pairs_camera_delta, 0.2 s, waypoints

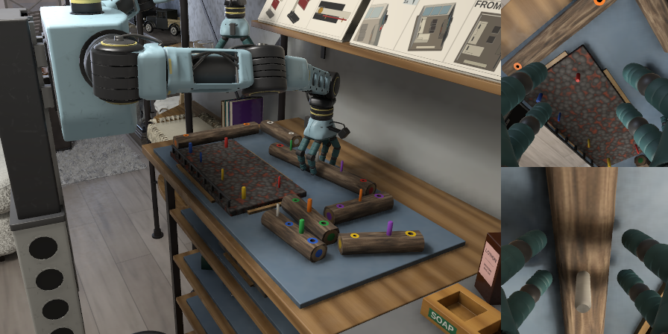R 182 -7 1301, -1 91 41, -76 26 -59, 56, tips 19 -36 131, 19 36 131, -19 36 131, -19 -36 131. L -45 -305 1428, -1 91 41, 99 6 -12, 56, tips 19 36 131, 19 -36 131, -19 -36 131, -19 36 131. Base. Camera 572, 1 -91 -41

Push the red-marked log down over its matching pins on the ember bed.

R: position x=+1 y=+1 z=+0 rotation rx=+0.0 ry=+0.0 rz=-0.1 grip=-23 thumb thumb_x=+0 thumb_y=+12 thumb_z=+0 index index_x=+0 index_y=-11 index_z=+0 middle middle_x=+0 middle_y=-11 middle_z=+0 ring ring_x=+0 ring_y=+11 ring_z=+0 | L: position x=+0 y=+0 z=+0 grip=+1 thumb thumb_x=+0 thumb_y=+0 thumb_z=+0 index index_x=+0 index_y=+0 index_z=+0 middle middle_x=+0 middle_y=+0 middle_z=+0 ring ring_x=+0 ring_y=+0 ring_z=+0 | base forward=+0 left=+0 turn_left=+0.0
